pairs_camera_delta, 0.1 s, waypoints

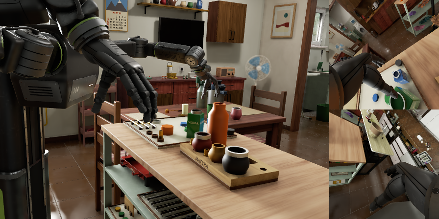R -68 2 475, -4 97 22, 95 10 -28, 81, tips 13 -10 103, 18 89 104, 3 90 105, -11 90 102, -24 88 86. L 207 -63 1318, -3 98 21, -79 10 -61, 77, tips 13 6 105, 20 -84 105, 5 -85 105, -8 -34 55, -18 -32 50. Base. Camera 426, 4 -98 -21

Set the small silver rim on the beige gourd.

R: position x=+0 y=+0 z=+0 | L: position x=-103 y=+12 z=+137 rotation rx=+0.9 ry=-18.7 rz=-3.8 grip=+1 thumb thumb_x=+0 thumb_y=+1 thumb_z=-1 index index_x=+0 index_y=-1 index_z=+0 middle middle_x=+0 middle_y=+0 middle_z=+0 ring ring_x=-1 ring_y=+0 ring_z=-1 little little_x=+0 little_y=+0 little_z=+0 | base forward=+0 left=+0 turn_left=+0.0
